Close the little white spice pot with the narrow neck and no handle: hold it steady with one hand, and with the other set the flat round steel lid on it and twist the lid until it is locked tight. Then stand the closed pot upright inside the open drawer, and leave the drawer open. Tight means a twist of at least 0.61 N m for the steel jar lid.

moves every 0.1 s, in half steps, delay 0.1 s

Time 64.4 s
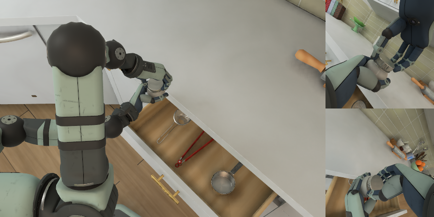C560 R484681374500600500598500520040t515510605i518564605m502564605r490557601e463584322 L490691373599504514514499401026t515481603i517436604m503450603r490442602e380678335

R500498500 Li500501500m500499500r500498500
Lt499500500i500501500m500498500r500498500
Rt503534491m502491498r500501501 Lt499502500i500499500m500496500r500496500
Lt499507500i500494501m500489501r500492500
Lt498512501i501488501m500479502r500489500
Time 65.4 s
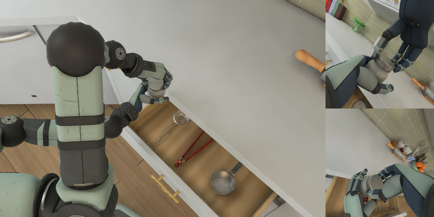C560 R484681374500600500598500521040t517511605i517564606m503564606r490557602e463584322 L490691373599504514515499401062t512495604i518417605m503425605r490426602e380678335

hold
Li500502500
Rt498530492i499481495r500498499 Li500502500
Li500502500
R497498500493500497500 L499492498i500503500
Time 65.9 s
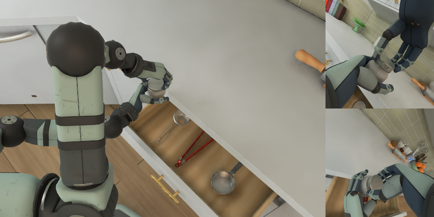C560 R484681374500600500598500520040t515511605i517564605m503564606r489558602e463584322 L490691373599504515515499401059t512495604i518422605m503426605r490426602e380678335

R497498500486500498500 L499488498t500498500i500504500m500502500r500501500
Lt500495500i500506500m500505500r500505500
R497498500 Lt500495500i500507500
L498496497t500496500i500504500m500501500r500504500
Lt501487499i500508500m500503500
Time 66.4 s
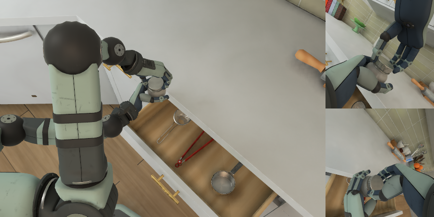C560 R484681374502600494598500521041t514511605i517564605m503564606r489558602e461585324 L490690373599504515515499401048t513491604i518430605m503430605r490430602e380678335

Lt500499500i500501500m500501500
Rt499531492i500481495r501497499 Lt500492499i500506500m500504500r500505500
Lt501483497i499511499m500506499r500506500
Lt502471492i499517497m500509498
Li499516497
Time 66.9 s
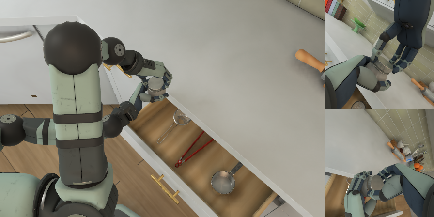C560 R484681374501600494598500521041t513511605i518564605m503565606r490557602e461585324 L490690373599504515515499401034t513482604i518435605m503436604r490436602e380678335

Lt503474492i499520496m500508499r500503500
Lr500504500
hold
hold
hold
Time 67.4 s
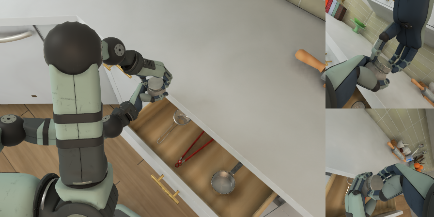C560 R484681374501600494598500520041t513511605i518564605m503564606r490557602e461585324 L490690373599504515515499401030t512480603i518436604m503439605r490440602e380678335

R499496491502510499500t499532491i499480495m501490497r500497500
R500496486503518498500
R499496484503522498500
R499496484502524499500m501489497r500501500
R499496484502522499500
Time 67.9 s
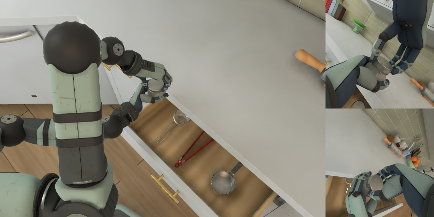C560 R484681373501600496600499507040t512511604i520564606m503565606r490557602e460586324 L490690372599504514514499401030t511481603i518438604m503440605r490441602e380678335

R497496485502520499500 Lt506473492i499516497m500504498
R497498485502514499500t503532491r500497499
R496498488t504532491r500495499
hold
Rt505532491i496479494r500498500
R498498490497504500500t506532491r501500500
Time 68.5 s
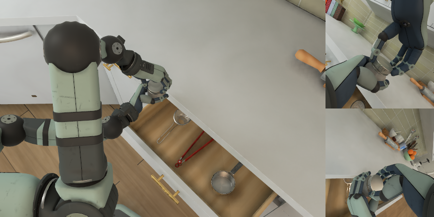C560 R484681372501600498600499497040t510511604i521564606m504565606r489557602e460587325 L491690371599504514514500401028t510481603i519439604m504441604r490441602e380678335

R498498490498512501500 Lt508474492
R496498491500518500500
R497498492499522498500
R496498491499522498500t507532491r500497499
R496498491500516500500
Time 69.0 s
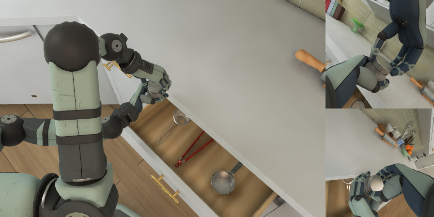C560 R484681372501600498599499485040t509511604i520564606m504565606r490559602e459588327 L491690371599504513513500401027t512480602i518440604m504442604r490441602e380678335

Rt510532491
hold
Rm500491497r500501500
R498498494500504500500
R494498495502512499500
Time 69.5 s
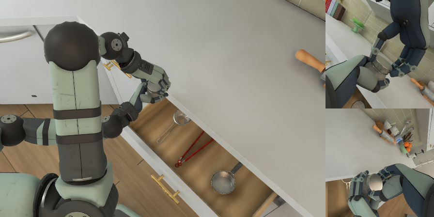C560 R483681372501600498598499481040t512511605i519564606m504563605r490556601e459589328 L490690372599504514514499401027t513480602i518439604m503442604r490441602e380678335

R488498496503518498500i497479494r500499500
R487498499503522498500
R487496499503524498500
R489496498t509531491i498477494r500501500
R494498499503506500500 Lt503476494
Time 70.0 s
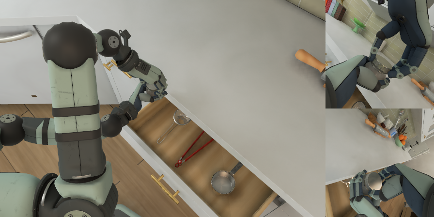C560 R482681372503600501594498466037t512513604i517566605m504562605r490555601e457591330 L490690373599504514514499401026t515479602i518439604m503442603r490441602e379678335

hold
R496496498m500494498r500499500
Rt505523495i500482496m500495499
R499496498500498500500t502508499i500494499m500498500r500499500
R502498499500494500500t500499500i499500500m500501500r500501500
